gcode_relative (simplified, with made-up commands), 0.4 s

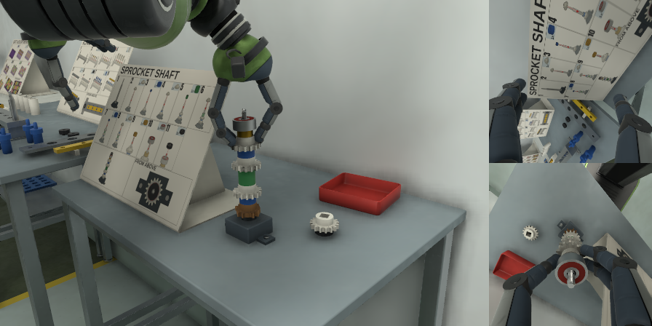R 366 -164 179, 0 0 -100, -51 86 0, 28, tips 0 -22 145, 12 23 147, -12 23 147. L 403 221 263, 69 0 -72, -72 0 -69, 126, tips 0 75 145, 12 -74 147, -12 -74 147. Base. Camera -205 -493 350, 82 48 -32, 49 -87 -4

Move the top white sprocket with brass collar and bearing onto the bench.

T1 G91 G1 X0.1 Y-0.1 Z43.4 A0.0 B0.0 C0.0 S13.2
T1 M100 (thumb) 0.0 4.1 -3.0
T1 M100 (index) 0.0 -4.0 -2.0
T1 M100 (middle) 0.0 -3.0 -1.8
T2 G91 G1 X0.3 Y0.0 Z-0.1
